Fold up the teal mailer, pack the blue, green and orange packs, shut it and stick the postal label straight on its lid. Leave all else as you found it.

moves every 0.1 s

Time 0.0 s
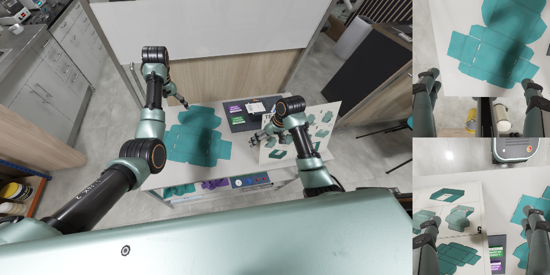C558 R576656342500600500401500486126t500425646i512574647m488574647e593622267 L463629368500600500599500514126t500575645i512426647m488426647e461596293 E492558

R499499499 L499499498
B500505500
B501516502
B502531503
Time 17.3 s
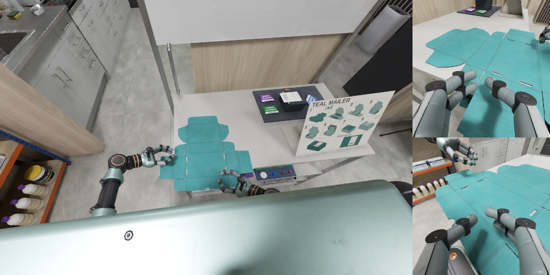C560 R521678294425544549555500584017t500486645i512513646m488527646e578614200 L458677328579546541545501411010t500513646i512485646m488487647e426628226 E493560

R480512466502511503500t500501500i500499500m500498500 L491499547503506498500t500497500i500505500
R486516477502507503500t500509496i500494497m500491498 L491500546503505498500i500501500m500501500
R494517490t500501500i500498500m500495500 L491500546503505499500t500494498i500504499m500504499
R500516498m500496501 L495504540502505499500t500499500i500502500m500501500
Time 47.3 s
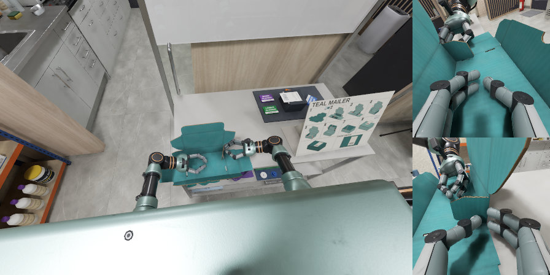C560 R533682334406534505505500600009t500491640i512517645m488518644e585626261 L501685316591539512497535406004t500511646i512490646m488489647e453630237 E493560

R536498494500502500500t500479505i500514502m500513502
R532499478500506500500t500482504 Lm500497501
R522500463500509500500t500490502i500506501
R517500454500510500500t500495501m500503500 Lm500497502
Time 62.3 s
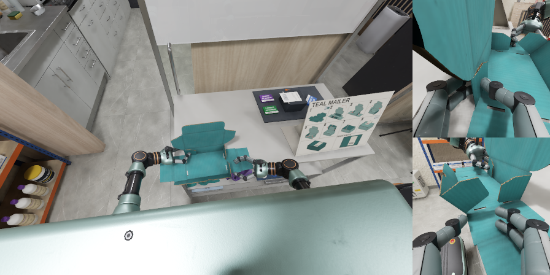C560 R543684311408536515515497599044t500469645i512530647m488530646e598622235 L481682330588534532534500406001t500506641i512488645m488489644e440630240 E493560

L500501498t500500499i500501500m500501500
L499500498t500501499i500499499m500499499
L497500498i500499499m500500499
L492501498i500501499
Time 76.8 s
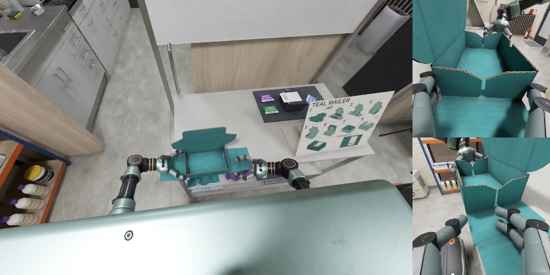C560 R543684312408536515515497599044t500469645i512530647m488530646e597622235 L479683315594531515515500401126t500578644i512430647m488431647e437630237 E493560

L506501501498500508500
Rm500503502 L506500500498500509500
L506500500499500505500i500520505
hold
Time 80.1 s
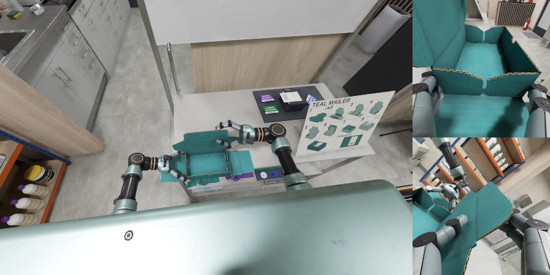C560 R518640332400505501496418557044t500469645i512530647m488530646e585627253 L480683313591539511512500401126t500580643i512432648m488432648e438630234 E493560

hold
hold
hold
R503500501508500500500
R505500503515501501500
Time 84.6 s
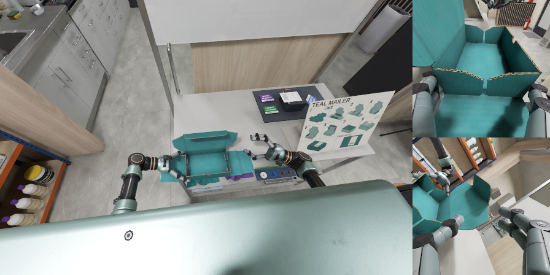C560 R553651324406482528530417547055t500463645i512535646m488535647e604619241 L480683313591539511512500401126t500581643i512433648m488433648e438630234 E493560

R504515480486506510500
R505514481486506510500
R505515480486506510500
R504514481487506510500
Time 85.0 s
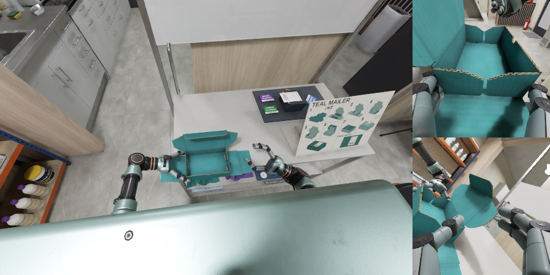C560 R555657317412476541546434559055t500463645i512535646m488535647e601620233 L480683314591539511512500401126t500581643i512433648m488433648e438630234 E493560

R503514480486506510500
R502514480486506510500
R501516480486506510500
R500517480486506510500
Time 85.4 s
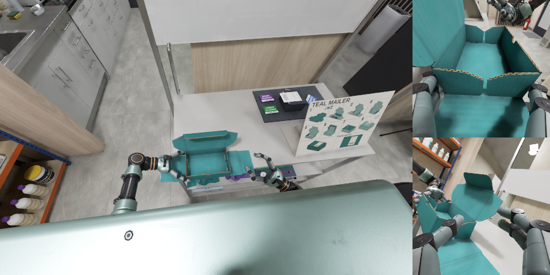C560 R557664309420474554560455566055t500463645i512535646m488535647e597620226 L480683314591539511512500401126t500581643i512433648m488433648e438630234 E493560

R499517480486506510500
R498518480486506510500
R497519480486506510500
R497518481486506509500
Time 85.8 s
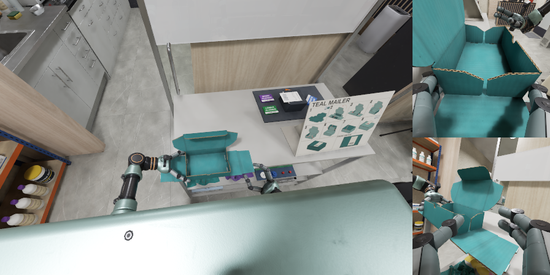C560 R556672301430475567571480567055t500463645i512535646m488535647e592620219 L480683314591539511512500401126t500581643i512433648m488433648e438630234 E493560

R497518480486506510500
R496518480487506510500
R496518481486506510500
R496518481486506510500
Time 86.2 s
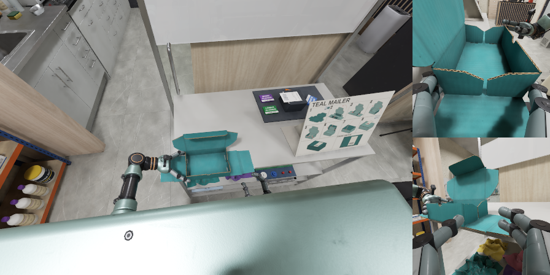C560 R555680293440481577578505562055t500463645i512535646m488535647e586620214 L480683314591539511512500401126t500581643i512433648m488433648e438630234 E493560

R497519482486506509500
R497519485487505509500
R497523494490504507500
R497527507495502503500
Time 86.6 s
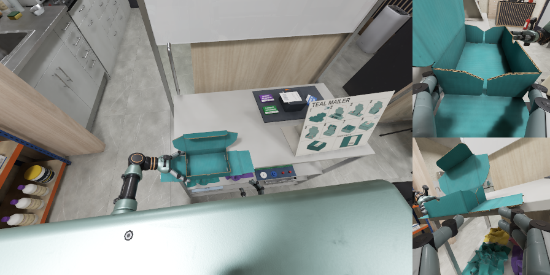C560 R554688288447487584581523555055t500463645i512535646m488535647e580621213 L480683314591539511512500401126t500581643i512433648m488433648e438630235 E493560

R497527515
R497516520
R497506522500500500500
R498501523
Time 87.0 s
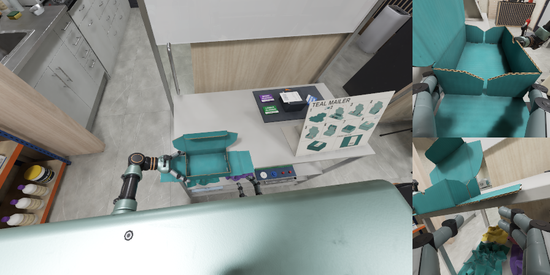C560 R553696296447488584581524554055t500463645i512535646m488535647e577627226 L480683313591539511512500401126t500581642i512433648m488433648e438630234 E493560

R498499521500500499500
R500496512500500495500
R501493503501500491500
R502492498501500489500
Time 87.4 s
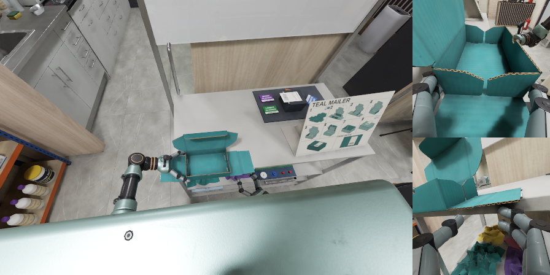C560 R553695302447491584582518554055t500463645i512535646m488535647e578626225 L480683313591539511512500401126t500581642i512433649m488433648e438630234 E493560

R502491499502500488500
R502489500503500487500
R502488501505500486500
R501490501506501487500
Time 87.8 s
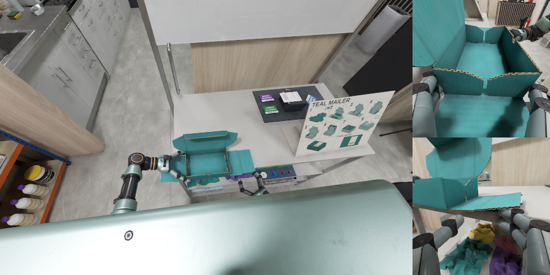C560 R554690302445498584584497555055t500463645i512535646m488535647e582622216 L480683314591539511512500401126t500581642i512433648m488433648e438630235 E493560

R500492501506501489500t500501500
R499491501506501490500
R499491502506501490500i500499500m500499500
R498492503508501489500
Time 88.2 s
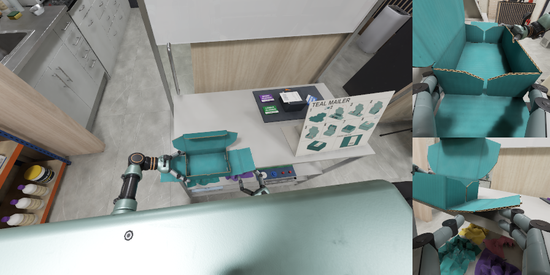C560 R553687303446499584583479552054t500464645i512535646m488535647e583620212 L480683314591539511512500401126t500581642i512433648m488433648e438630235 E493560

R498492504510501489500t500501500
R497491505511501489500t500505500i500497500m500496500
R497491505511500489500t500507499i500495500m500495499
R497492504511499490500t500501500i500499500m500499500
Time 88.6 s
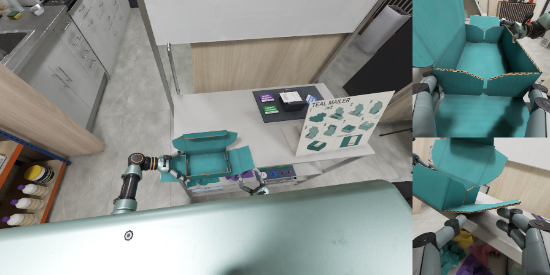C560 R552684305446494584578458546046t500469645i512532646m488531646e582620212 L480683314591539511512500401126t500581642i512433648m488433648e438630234 E493560

R497494504510498490500t500498500
R497494504510498491500
R497494504510498491500
R497494504510497491500i500501501
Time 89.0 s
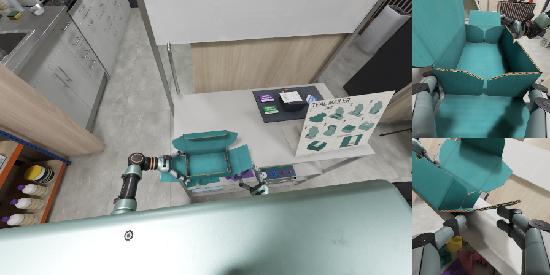C560 R551682306444489582571443541049t500466645i512532646m488533647e583622215 L480683314591539511512500401126t500581642i512433648m488433648e438630234 E493560

R497494504511497490500
R497495505511495491500
R497495506511493491500t500501500i500499500
R497494506512493490500
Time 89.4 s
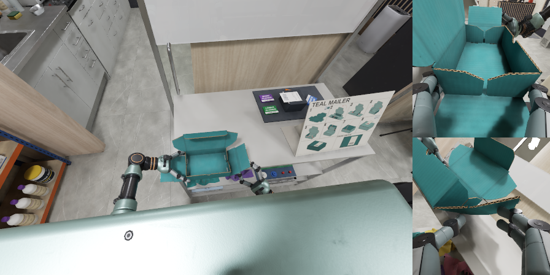C560 R550679309435484574558426534049t500466645i512533647m488533647e584623219 L480683314591539511512500401126t500581642i512433649m488433648e438630234 E493560

R497494505512493490500
R496494505511493490500
R496494506511492491500m500499500
R495495506510491491500
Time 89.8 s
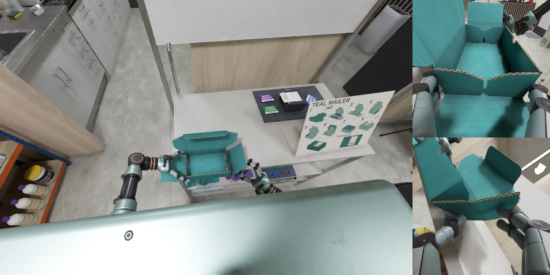C560 R548677311425482563543413526048t500467645i512532647m488532647e587624225 L480683314591539511512500401126t500581642i512433649m488433648e438630234 E493560

R495495506509491491500
R495495506509491491500
R495495506509491491500
R495495507509491491500
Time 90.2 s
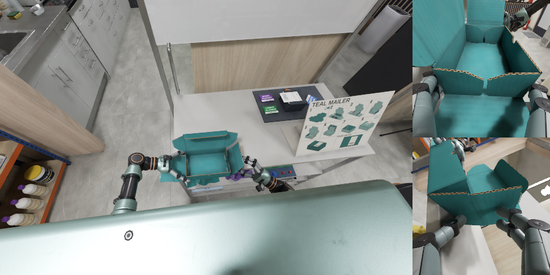C560 R546675313415485550528406518048t500467645i512532647m488532647e589625231 L480683314591539511512500401126t500581642i512433649m488433648e438630234 E493560

R494494507509490491500
R493494508508488491500
R492494508508486491500
R490494510508486491500
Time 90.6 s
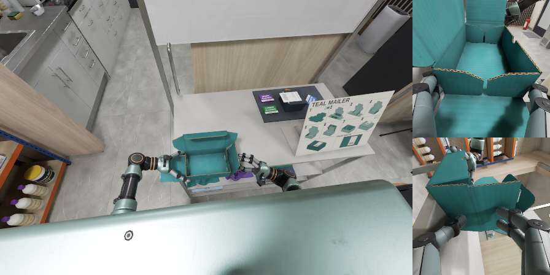C560 R543673316406492532512401510047t500468645i512531647m488532647e591625238 L480683314591539511512500401126t500581642i512433648m488433648e438630235 E493560

R489495512509486492500
R490496510507487493500
R491496508505488494500
R491496506504488495500i500499500 Lt500477508i500518504m500526504
